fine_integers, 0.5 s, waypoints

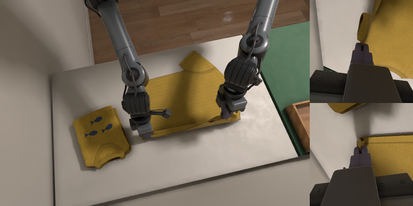R 405 -155 38, 33 2 -95, -94 -5 -33, 4. L 405 145 104, 32 1 -95, -95 -4 -32, 3. Base. Camera 536 -127 764, -33 4 -94, 21 98 -3
40473,-15486,3794,-20884,19848,-3317,358,40454,14479,10355,-20872,19970,-3261,345,0,0,0

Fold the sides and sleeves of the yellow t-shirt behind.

40175,-15494,3872,-20716,19682,-3607,0,39117,14412,10487,-20725,19798,-3529,0,-13,11,-2
